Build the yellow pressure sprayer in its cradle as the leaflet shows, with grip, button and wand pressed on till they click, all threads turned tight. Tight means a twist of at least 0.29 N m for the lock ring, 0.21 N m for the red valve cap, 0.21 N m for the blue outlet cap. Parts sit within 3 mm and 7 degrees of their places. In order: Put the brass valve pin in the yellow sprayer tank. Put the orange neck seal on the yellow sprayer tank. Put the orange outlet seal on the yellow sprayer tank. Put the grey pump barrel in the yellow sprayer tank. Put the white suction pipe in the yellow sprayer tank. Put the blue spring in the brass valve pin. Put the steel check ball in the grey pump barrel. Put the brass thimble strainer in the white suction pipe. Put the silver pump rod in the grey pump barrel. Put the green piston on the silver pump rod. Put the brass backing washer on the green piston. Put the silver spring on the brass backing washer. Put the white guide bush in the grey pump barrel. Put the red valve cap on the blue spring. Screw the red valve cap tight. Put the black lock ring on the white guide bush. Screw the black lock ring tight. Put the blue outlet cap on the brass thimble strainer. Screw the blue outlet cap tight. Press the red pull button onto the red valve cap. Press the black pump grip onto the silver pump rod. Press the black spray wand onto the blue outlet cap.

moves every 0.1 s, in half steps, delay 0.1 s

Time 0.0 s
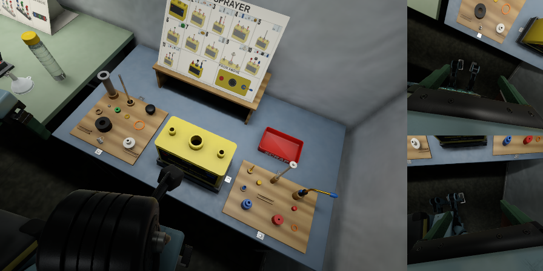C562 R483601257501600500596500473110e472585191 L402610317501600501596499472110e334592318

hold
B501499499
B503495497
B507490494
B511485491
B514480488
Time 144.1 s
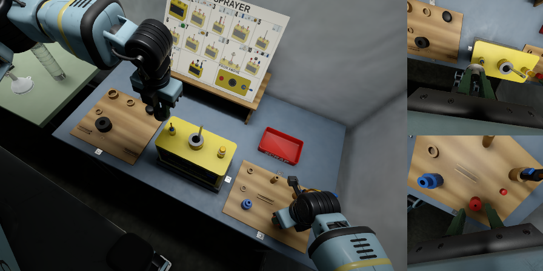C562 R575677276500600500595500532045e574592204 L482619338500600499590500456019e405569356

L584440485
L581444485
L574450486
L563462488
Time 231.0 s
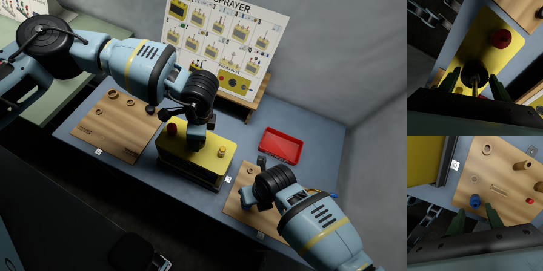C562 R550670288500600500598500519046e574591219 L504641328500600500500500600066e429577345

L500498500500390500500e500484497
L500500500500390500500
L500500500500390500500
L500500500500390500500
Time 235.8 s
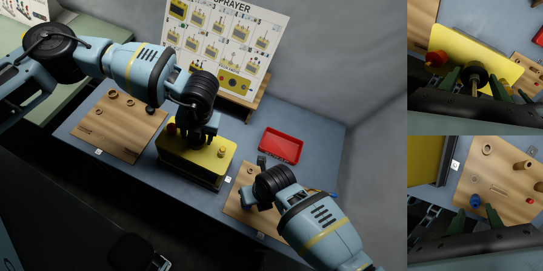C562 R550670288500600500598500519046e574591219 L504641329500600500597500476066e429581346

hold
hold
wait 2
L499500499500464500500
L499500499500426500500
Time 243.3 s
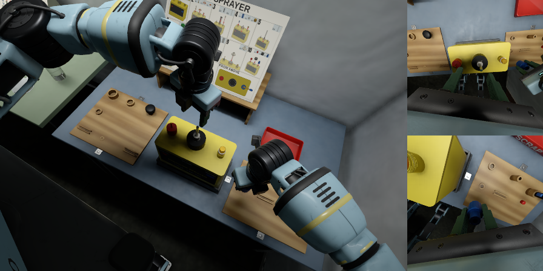C562 R541652297500600500598500520031e574585227 L500614333500600501572501431055e426569346

R455426552 L447560560499490501500
R455424552e476460563 L444564563499488501500
R455424552e475460558 L444566566500488500500
R458428549500498500500e472460555 L442566564500488500500
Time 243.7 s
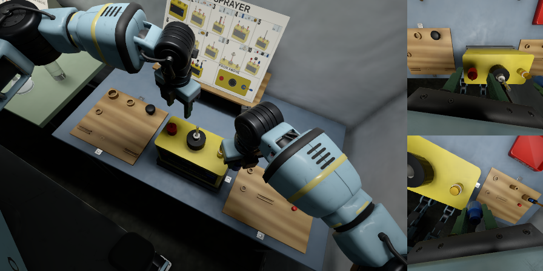C562 R532635309500600500598500520031e570578240 L489627346499600500578501437055e414575353

R463442542 L442568564500490500500
R470456536 L445566564500490500500
R481488523 L445566564500488500500
R487514515 L444566566500488500500
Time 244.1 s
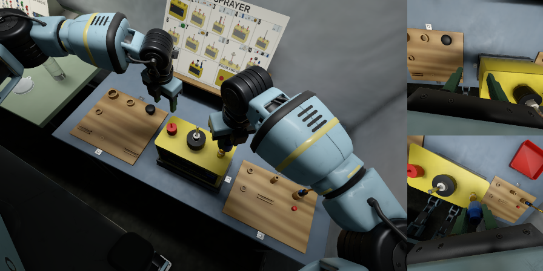C562 R524624317500600500598500521031e564571251 L477642360500600500583500444055e402583359

R493530507 L444566566500488500500
R499530501 L444566563500488500500e453526505
R501520499 L444566563500490500500e459524503
L446566563500490500500
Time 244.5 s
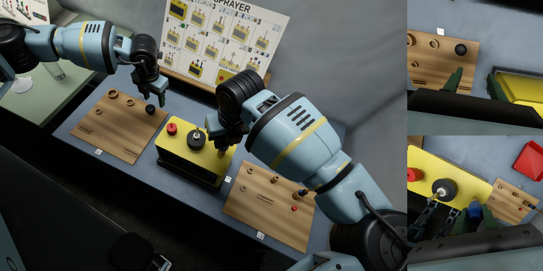C562 R523630319500600500598500521031e563573254 L464656375500600500587500451055e391590361

L458568549501492499500
L470570533501494499500
R500500500 L485558516
L495540507
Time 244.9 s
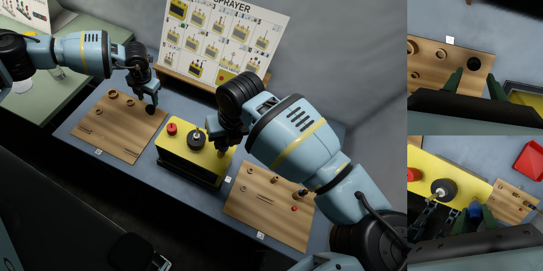C562 R523630319500600500598500521031e564574253 L456671384500600500590500456055e385597360

L501520499500500500500
L501506499
hold
hold
hold
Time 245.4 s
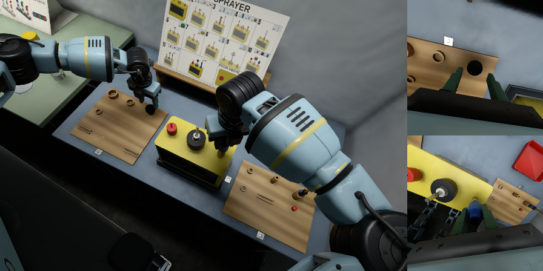C562 R523630319500600500598500521031e564574253 L456675384500600500590500456055e386600360

R500504500
R500508497
R500512497
R500512497
R501510499
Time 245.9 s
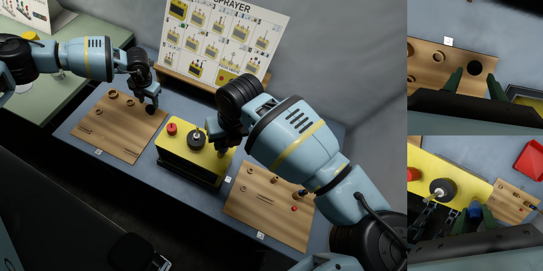C562 R523631318500600500598500521031e564574253 L456675384500600500590500456055e386600360

R500510500
R500510500
R500510500
R500510500
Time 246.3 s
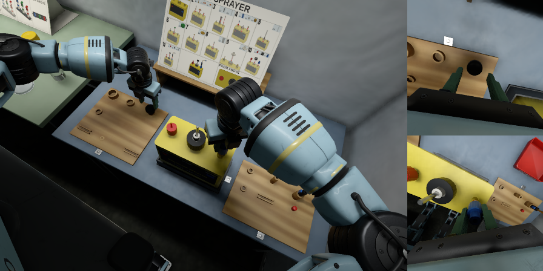C562 R523634318500600500598500521031e564576253 L456675384500600500590500456055e386600360

R500512500
R500510500
R500510500
R500510500
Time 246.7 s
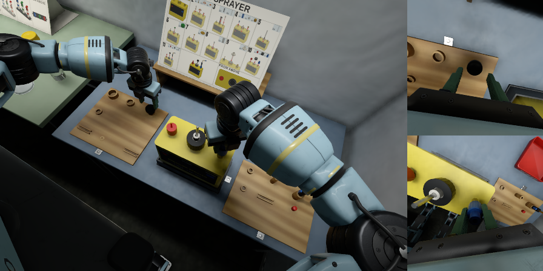C562 R523636318500600500598500521031e564577253 L456675384500600500590500456055e386600360

R500512500
R500510500
R500510500
hold
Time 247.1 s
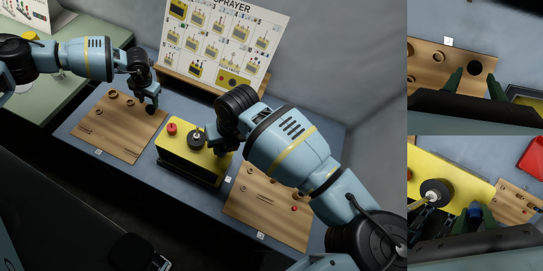C562 R523639318500600500598500521031e564578254 L456675384500600500590500456055e386600360

R500500500
hold
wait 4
R500500500500546500500
R500500500500592497500
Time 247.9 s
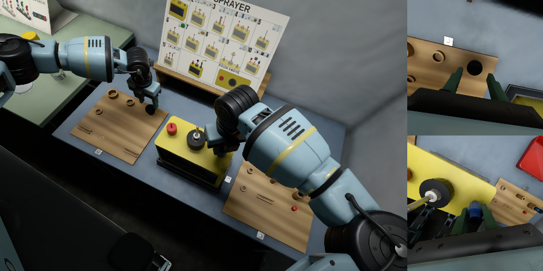C562 R523639318500600500598500521031e564578254 L456675384500600500590500456055e386600360

R500500500500608497500e499494501
R500500500500610497500
R500500500500610497500e497490503
R501500499500610497500
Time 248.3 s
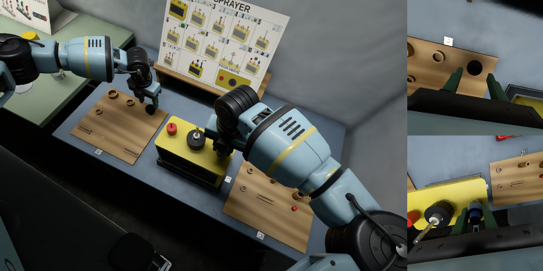C562 R523639318500600500586500450031e564578253 L456675384500600500590500456055e386600360

R500500500500610497500e497490503
R500500500500610497500
R500500500500610497500e497490503
R500500500499610499500
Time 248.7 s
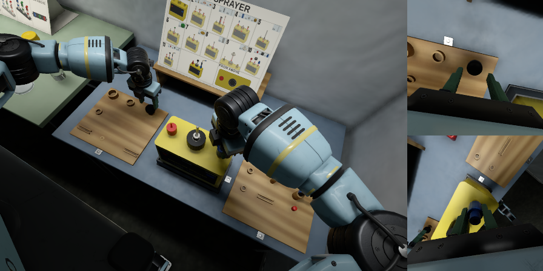C562 R523639318500600501522501402031e564576253 L456675384500600500590500456055e386600360

R500500500499610499500e497492503
R500500500500602500510
R500500500500566500500
hold
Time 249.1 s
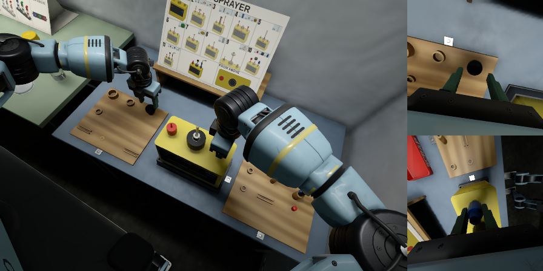C562 R523639318500600501446501416038e564575253 L456674384500600500590500456055e386599360

hold
hold
hold
R500500500500458500500e499496501
R500500500500414500500
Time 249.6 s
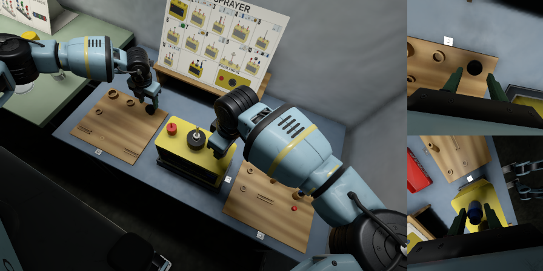C562 R523639318500600501437500422041e564575253 L456675384500600500590500456055e386600360

R500500500499398501500
R500500500499396501500e501502499
R500500500500396500500
R500500500500396500500
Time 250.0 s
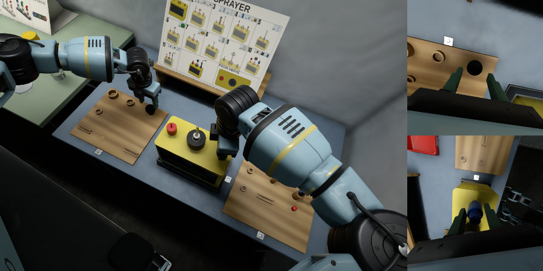C562 R523639318500600500501500400041e564576253 L456675384500600500590500456055e386600360

R500500500500398500500
R500500500500398500500e501504499
R500500500500396500500
R500500500500396500500
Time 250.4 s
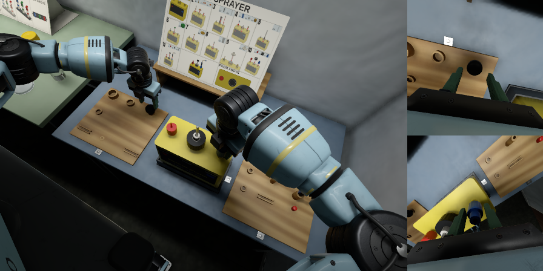C562 R523639318500600500571500429041e564577254 L456675384500600500590500456055e386600360

R500502500499396501500e501504499
R500500500499396501500
R500498500500396500500
R500500500500398500500e501504499
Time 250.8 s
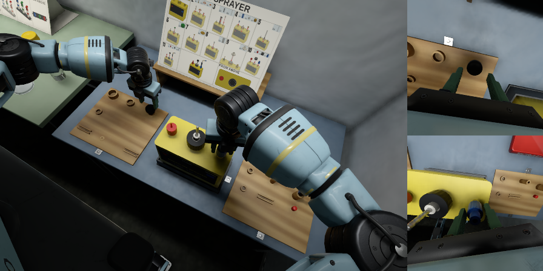C562 R523639318500600500600500499041e564578254 L456675384500600500590500456055e386600360

R500500500500398500500
R500500500500396500500
R500502500500396500500e500502500
R500500500500396500500
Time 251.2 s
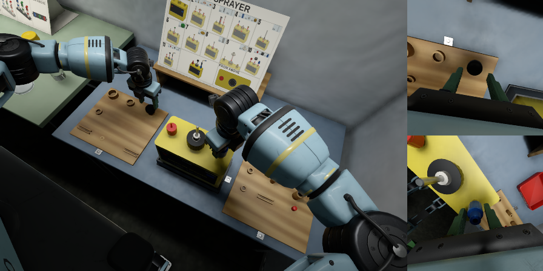C562 R523639318500600500572500569041e564580254 L456675384500600500590500456055e386600360

R500498500500398500500
R500500500500398500500e501504499
R500500500500396500500
R500502500499396501500
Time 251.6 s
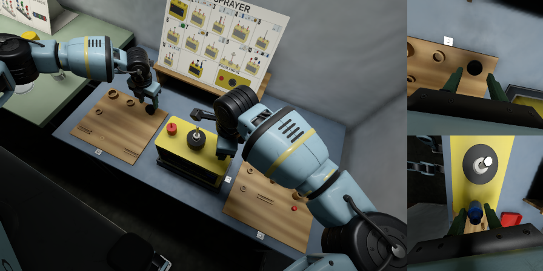C562 R523639318501600500504500600041e565580253 L456675384500600500590500456055e386600360

R500500500499396501500e500500500
R500500500500396500500
R500498500500396500500
R500502500500396500500e501506499
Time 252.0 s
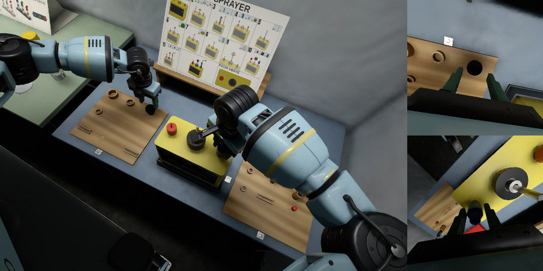C562 R523639318500600500433500574041e565581254 L456675384500600500590500456055e386600360

R501500501501398501500
R500500500500396500500e500500500
R500500500500396500500
R499500501500404500500
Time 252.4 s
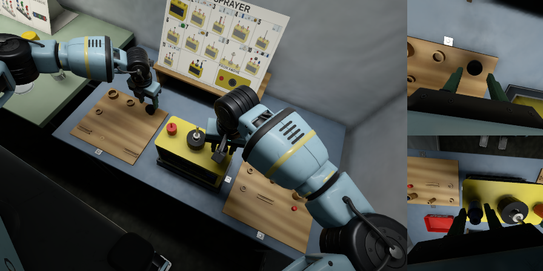C562 R523639318500600500400500506041e565582253 L456675384500600500590500456055e386600360

R500500500499440501500
hold
hold
R500500500500500500460
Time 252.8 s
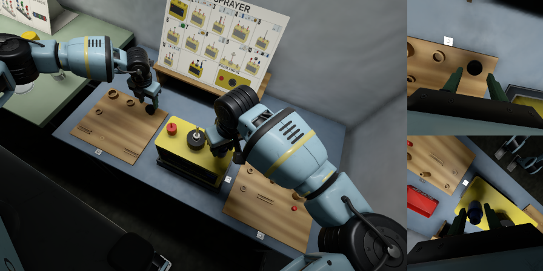C562 R523639318500600500408500461041e565583254 L456675384500600500590500456055e386600360

hold
hold
hold
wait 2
R500500500501544499500e499492501
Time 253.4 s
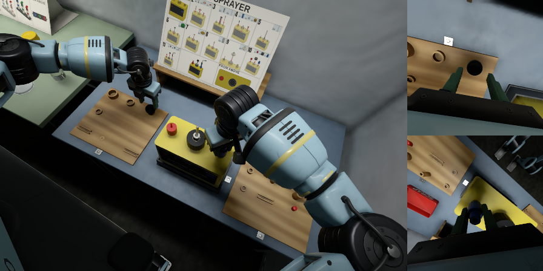C562 R523639318500600500408500461031e565583254 L456675384500600500590500456055e386600360

R500500500501586499500
R500500500500602500500
R500500500501602499500e499494501
R500500500501602499500
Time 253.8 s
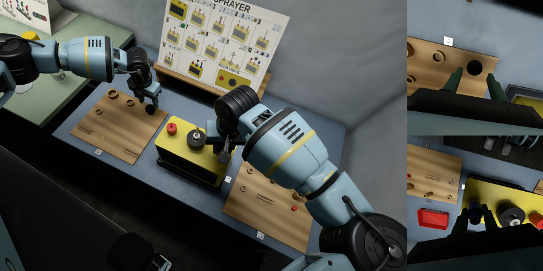C562 R523639318500600500401500510031e565583253 L456675384500600500590500456055e386600360

R500500500500604497500
R500500500500604497500e499494501
R500500500500604497500
R500500500499602499500e499492501
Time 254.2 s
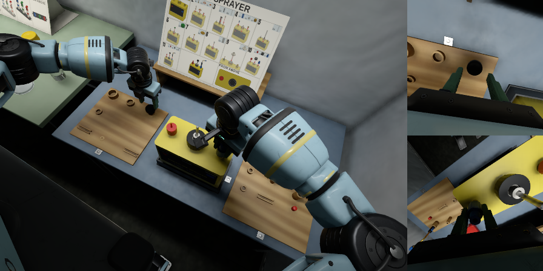C562 R523639318500600500429500570031e565582253 L456675384500600500590500456055e386600360

R500500500499604499500
R500500500499604499500
R500500500499604499500e499490501
R500500500499604499500
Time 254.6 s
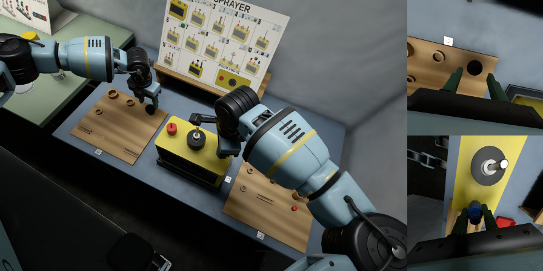C562 R523639318500600501507499600031e565581253 L456675384500600500590500456055e386600360

R500500500499604499500
R500500500499604499500
R500500500499604499500e499492501
R500500500497602500500
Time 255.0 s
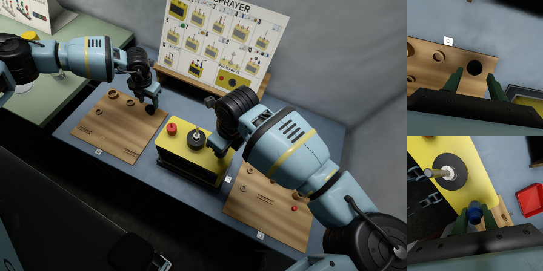C562 R523639318500600501575499566031e565580253 L456675384500600500590500456055e386600360

R500500500497602500500
R499500499499604499500e499492501
R499502499499604499500
R500500500499604501500
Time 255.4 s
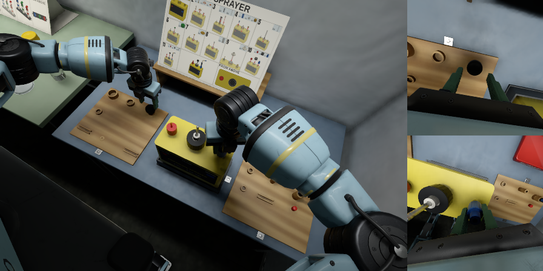C562 R523639318500600501600500496031e564579253 L456675384500600500590500456055e386600360

R500500500499604501500e499494501
R500500500499604501500
R500500500499604501500
R500500500500604500500e497492503
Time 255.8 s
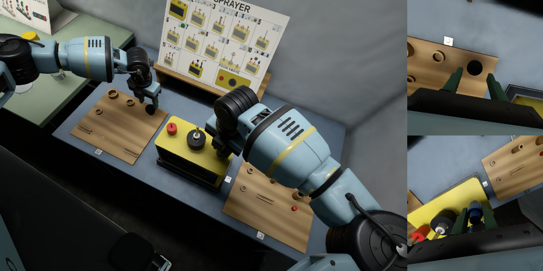C562 R523639318500600500568500427031e564577253 L456675384500600500590500456055e386600360

R500500500500604500500
R500500500500604500500
R500500500500604500500e500490497
R500500500500604500500
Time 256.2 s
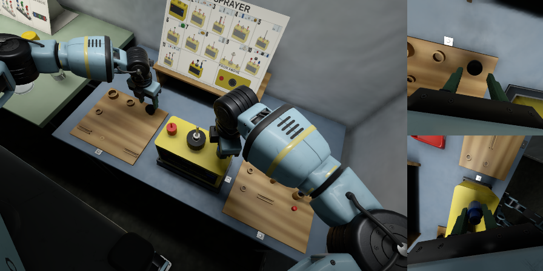C562 R523639318500600500498500400031e564577254 L456675384500600500590500456055e386600360

R500500500500596500510
R500500500500560500509
R500500500500522500500
hold
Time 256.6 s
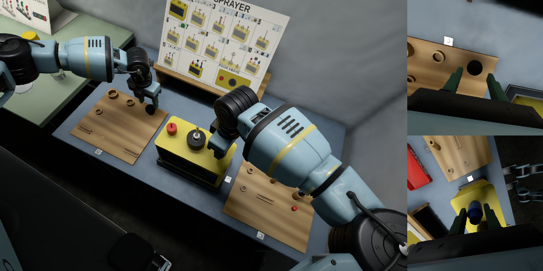C562 R523639318500600500438500421040e564575254 L456675384500600500590500456055e386600360

hold
hold
R500500500500456500500e499496501
R500500500500414500500
R500500500500398500500
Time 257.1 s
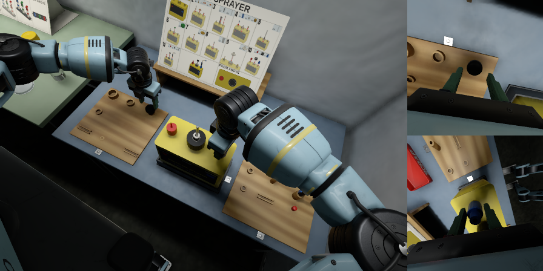C562 R523639318500600500447500415040e564575254 L456675384500600500590500456055e386600360

R501502499499398501500e501504499
R500500500499398501500
R500498500500396500500
R500500500500396500500
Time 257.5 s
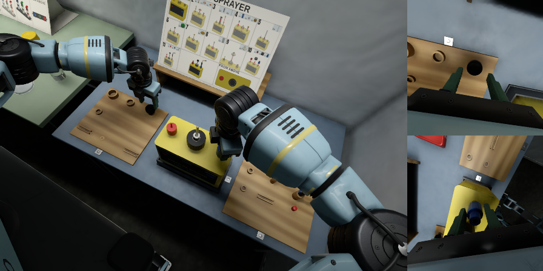C562 R523639318500600500520500402040e564576254 L456675384500600500590500456055e386599360

R500500500500396500500e501504499
R500500500500398500500
R500500500500396500500
R500502500499396501500e501502499
